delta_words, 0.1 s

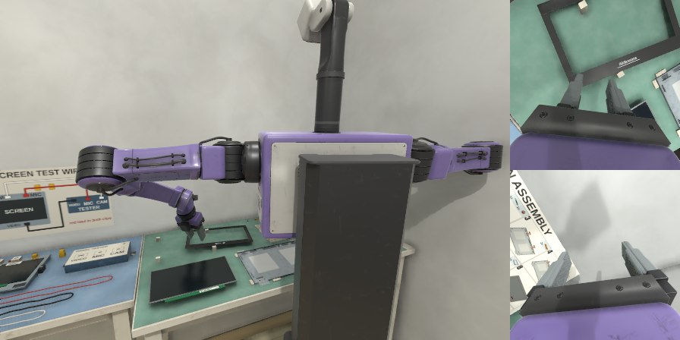R 387 163 1154, -61 12 78, 20 -93 30, 94. L -237 464 882, 14 91 40, 95 0 -32, 44. Base. Camera 538, 0 21 98, 100 -1 0

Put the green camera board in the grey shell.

R right 66 down 123 near 25 tipnear 34 cw 22 tipleft 18 L right 0 B500500500
